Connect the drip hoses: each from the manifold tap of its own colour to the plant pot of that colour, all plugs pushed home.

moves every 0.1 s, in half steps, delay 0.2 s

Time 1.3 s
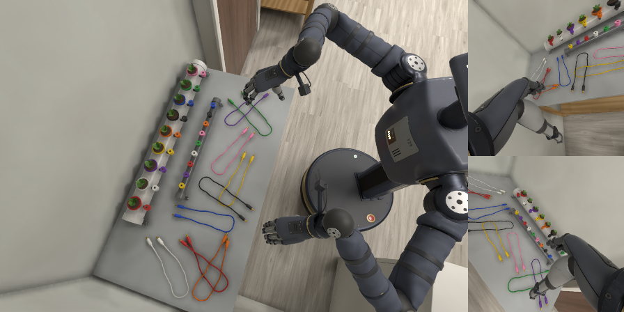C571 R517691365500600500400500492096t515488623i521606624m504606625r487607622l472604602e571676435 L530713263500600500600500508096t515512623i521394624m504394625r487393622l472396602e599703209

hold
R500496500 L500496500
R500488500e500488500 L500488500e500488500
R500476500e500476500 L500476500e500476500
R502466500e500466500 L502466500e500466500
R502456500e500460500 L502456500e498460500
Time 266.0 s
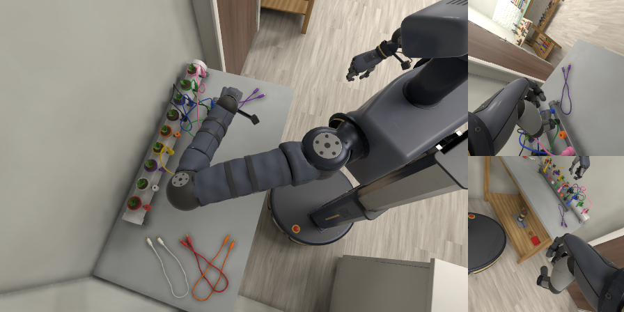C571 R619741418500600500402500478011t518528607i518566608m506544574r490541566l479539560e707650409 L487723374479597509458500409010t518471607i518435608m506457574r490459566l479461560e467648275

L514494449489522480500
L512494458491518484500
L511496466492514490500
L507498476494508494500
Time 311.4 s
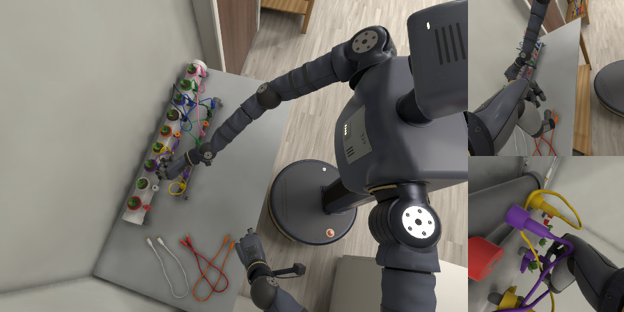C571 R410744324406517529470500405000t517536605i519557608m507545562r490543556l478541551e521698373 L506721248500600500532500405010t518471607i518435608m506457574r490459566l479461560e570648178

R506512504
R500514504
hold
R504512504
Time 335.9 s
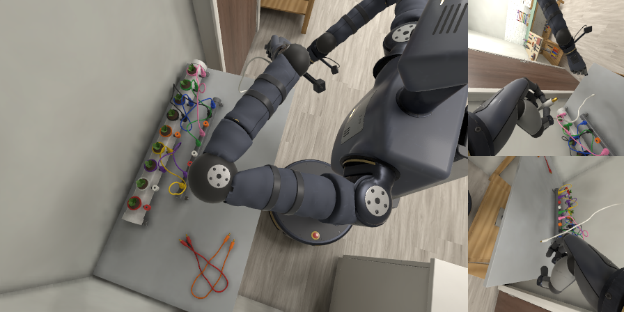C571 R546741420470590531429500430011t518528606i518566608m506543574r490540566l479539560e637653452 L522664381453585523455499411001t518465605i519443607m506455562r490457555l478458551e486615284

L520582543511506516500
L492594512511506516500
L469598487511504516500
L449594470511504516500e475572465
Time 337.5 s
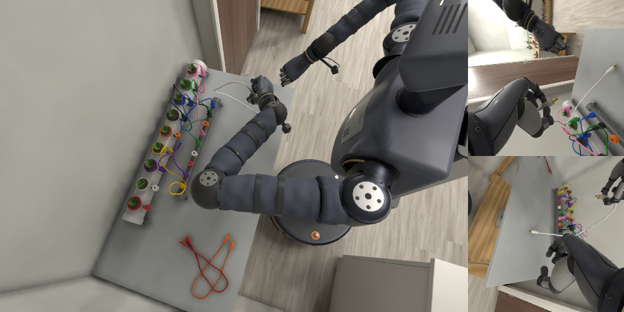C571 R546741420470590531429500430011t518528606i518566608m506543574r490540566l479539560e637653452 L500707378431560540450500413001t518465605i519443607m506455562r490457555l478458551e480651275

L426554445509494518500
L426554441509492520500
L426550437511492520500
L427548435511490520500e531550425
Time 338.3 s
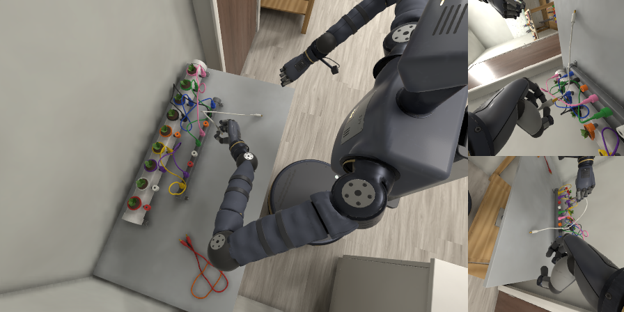C571 R546741420470590531429500430011t518528606i518566608m506543574r490540566l479539560e637653452 L469728352413533538460500408001t518465605i519443607m506455562r490457555l478458551e490672242

L436568454507486520500e520544499
L441576474505488516500e511546526
L442564498504494510500e501536538
L440542514
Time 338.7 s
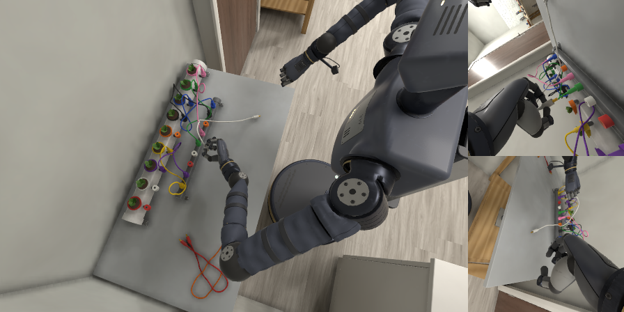C571 R546741420470590531429500430011t518528606i518566608m506543574r490540566l479539560e637653452 L455742341407519530469500405001t518465605i519443607m506455562r490457555l478458551e495682241

L443522518
L453510516
L464504511
L476500509
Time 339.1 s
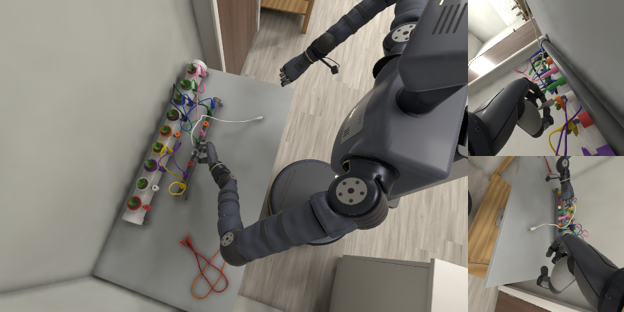C571 R546741420470590531429500430011t518528606i518566608m506543574r490540566l479539560e637653452 L443749344406517530470500405001t518465605i519443607m506455562r490457555l478458551e493685248

L488502504
L496504500
L502506500
hold
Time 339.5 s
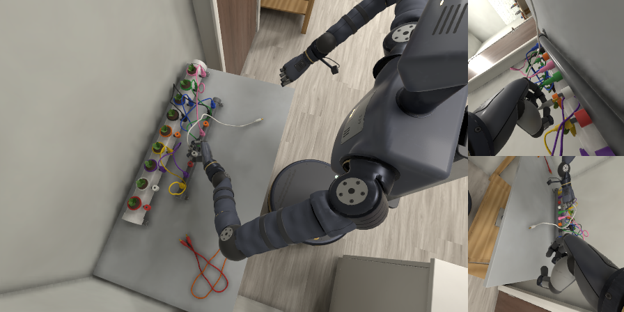C571 R546741420470590531429500430011t518528606i518566608m506543574r490540566l479539560e637653452 L439749345406517530470500405001t518465605i519443607m506455562r490457555l478458551e493686250

hold
hold
L500508500
L502518502
L502518502
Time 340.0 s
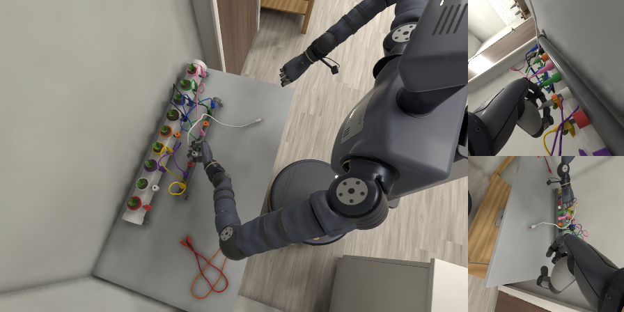C571 R546741420470590531429500430011t518528606i518566608m506543574r490540566l479539560e637653452 L440750345406517530470500405001t518465605i519443607m506455562r490457555l478458551e493686251

L500512500
L502506498
L506506498
hold
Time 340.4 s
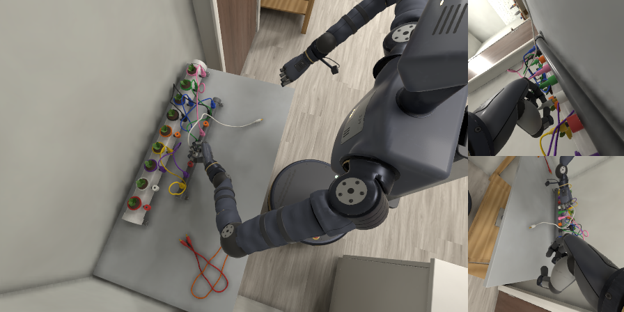C571 R546741420470590531429500430011t518528606i518566608m506543574r490540566l479539560e637653452 L440753346406517530470500405001t518465605i519443607m506455562r490457555l478458551e494688252

L502506496
L502506496
L506508496
L504508494
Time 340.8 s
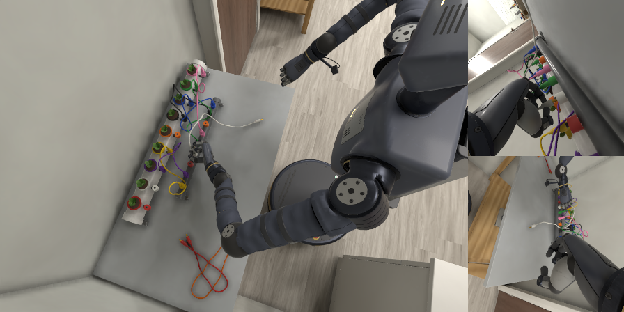C571 R546741420470590531429500430011t518528606i518566608m506543574r490540566l479539560e637653452 L440753345406517530470501405001t518465605i519443607m506455562r490457555l478458551e494688252

L502510492
L500512496
hold
L502514498
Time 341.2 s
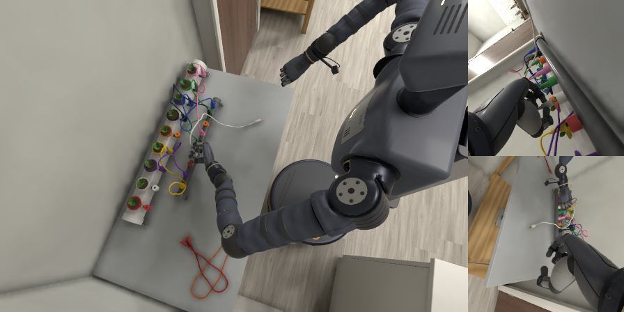C571 R546741420470590531429500430011t518528606i518566608m506543574r490540566l479539560e637653452 L441753345406517530470501405001t518465605i519443607m506455562r490457555l478458551e494688252

hold
L502514496
hold
hold
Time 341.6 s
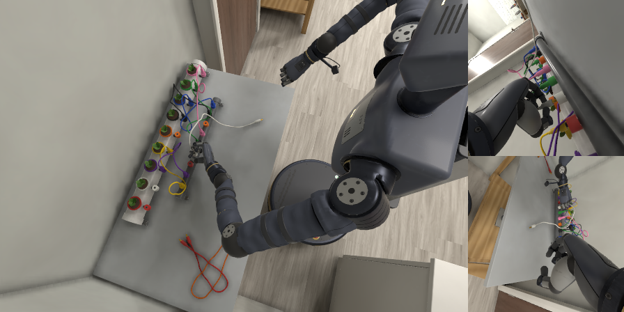C571 R546741420470590531429500430011t518528606i518566608m506543574r490540566l479539560e637653452 L440753345406516530470501405001t517465605i519443607m506455562r490457555l478458551e494688252

L502504496
L502494496
L500490498
L496488502
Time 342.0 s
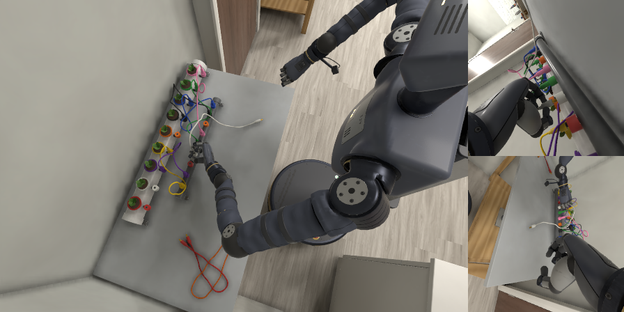C571 R546741420470590531429500430011t518528606i518566608m506543574r490540566l479539560e637653452 L441753345406517530470501405001t518465605i519443607m506455562r490457555l478458551e494688251

L498492502
L500494502
Le496492502
hold
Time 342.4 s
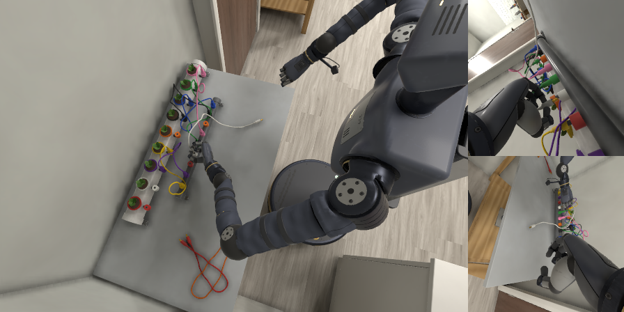C571 R546741420470590531429500430011t518528606i518566608m506543574r490540566l479539560e637653452 L440751345406517530470500405001t519465605i519443607m506455562r490457555l478458551e494687251

hold
hold
hold
hold
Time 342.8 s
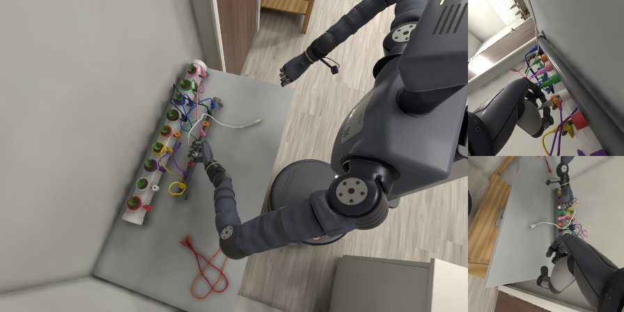C571 R546741420470590531429500430011t518528606i518566608m506543574r490540566l479539560e637653452 L440751345406517530470500405001t519465605i519443607m506455562r490457555l478458551e493686251

hold
L500502500
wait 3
L500502498
L500506496
L500508496
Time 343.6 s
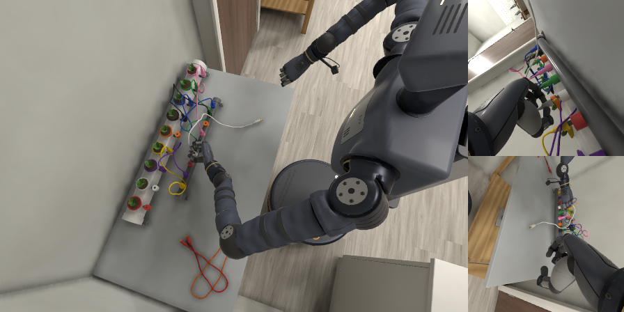C571 R546741420470590531429500430011t518528606i518566608m506543574r490540566l479539560e637653452 L440751345406517530470500405001t519465605i519443607m506455562r490457555l478458551e493686251

L500508500
L502506500
L504504500
L504502498
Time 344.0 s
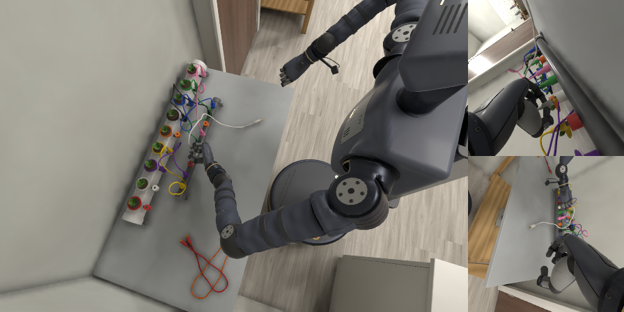C571 R546741420470590531429500430011t518528606i518566608m506543574r490540566l479539560e637653452 L440753345406517530470500405001t519465605i519443607m506455562r490457555l478458551e494687252

L502502496
L502502496
L504504498
L504504496
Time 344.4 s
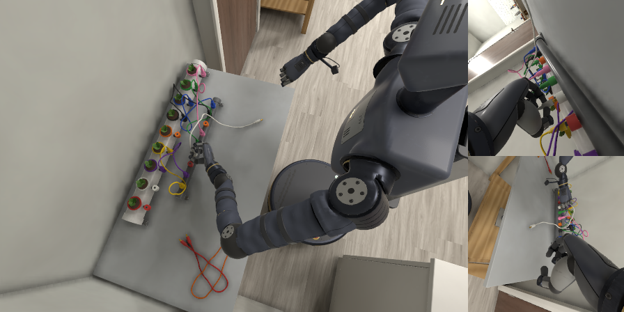C571 R546741420470590531429500430011t518528606i518566608m506543574r490540566l479539560e637653452 L441753344406517530470500405001t518465605i519443607m506455562r490457555l478458551e494687251

L502504494
L500506496
L500508498
L500508500
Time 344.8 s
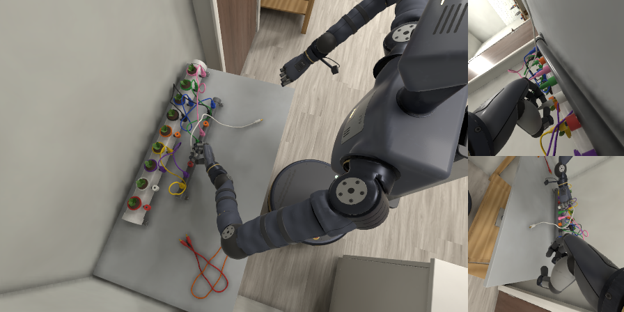C571 R546741420470590531429500430011t518528606i518566608m506543574r490540566l479539560e637653452 L441753344406517530470501405001t519465606i519443607m506455562r490457555l478458551e494687251

L500508498
hold
hold
L500510496
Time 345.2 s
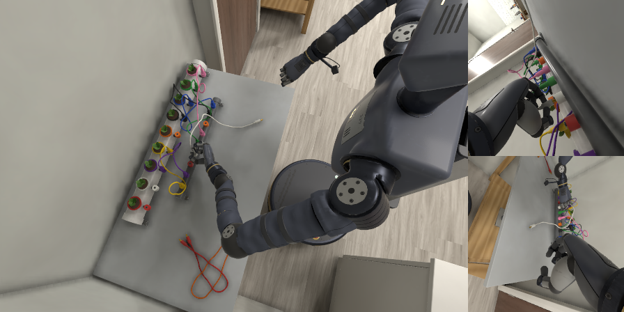C571 R546741420470590531429500430011t518528606i518566608m506543574r490540566l479539560e637653452 L441753344406517530470501405001t518465606i519443607m506455562r490457555l478458551e494688252

L500514496
L498516498
L498516500
hold
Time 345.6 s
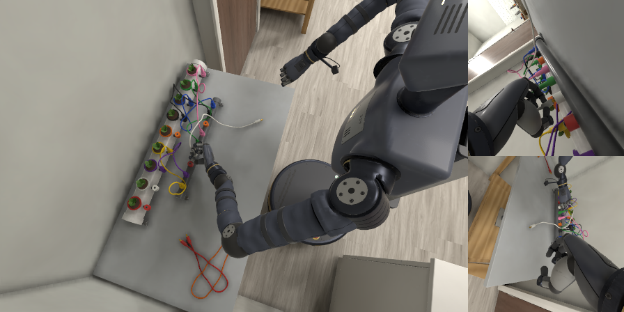C571 R546741420470590531429500430011t518528606i518566608m506543574r490540566l479539560e637653452 L441754344406517530470501405001t518465605i519443607m506455562r490457555l478458551e494688252

L502512496
hold
hold
hold
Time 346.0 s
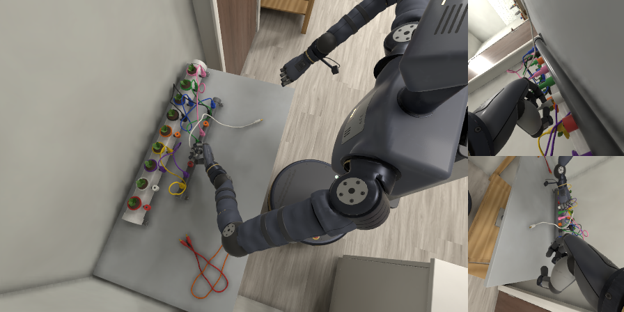C571 R546741420470590531429500430011t518528606i518566608m506543574r490540566l479539560e637653452 L440754345406517530470501405001t518465605i519443607m506455562r490457555l478458551e494688253

L502508496t501492497i502509495
L502504496t501500500i500501500
L500502496t500501500i500499500
L500498498t500503499i500498499
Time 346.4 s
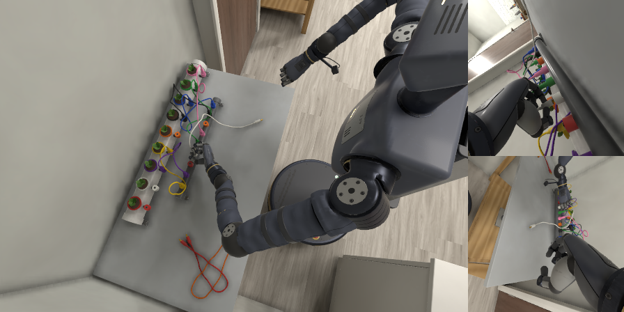C571 R546741420470590531429500430011t518528606i518566608m506543574r490540566l479539560e637653452 L441754344406517530470501405002t518465606i519442608m506455562r490457555l478458551e494688252

L502486502t500503500i500498499
L506474504t500502500
L504478504t500501500
L502490502i500498500m500501505r500501504l501502503
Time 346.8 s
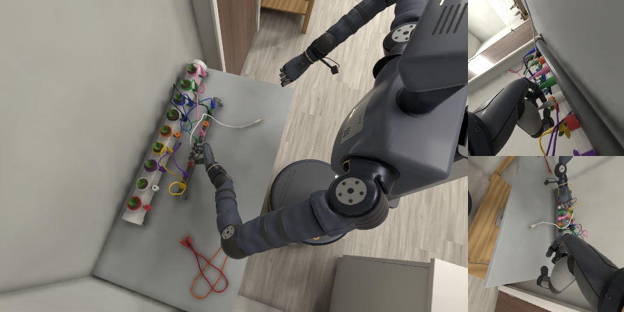C571 R546741420470590531429500430011t518528606i518566608m506543574r490540566l479539560e637653452 L441752344406517530470500405006t518469606i518439607m506455562r490457555l478458551e494687250

Lm500502507l500501503
Lt500496501i500503501m500501511r500502510l501503509
Ll501502507
Li500504501
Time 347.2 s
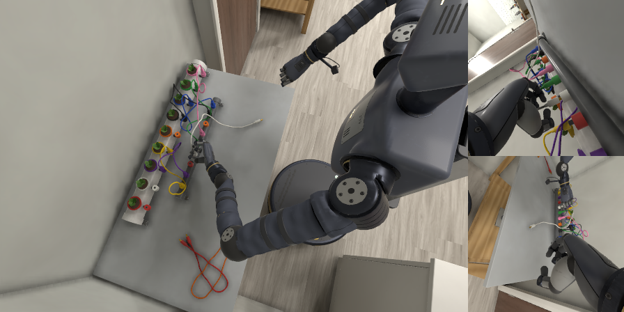C571 R546741420470590531429500430011t518528606i518566608m506543574r490540566l479539560e637653452 L441751345406517530470500405006t518468606i518438607m506457570r490459561l478460555e494686250

Lt500497500i501505500
Li501505500
Lt500498500i501505500
Lt500499498i500503498
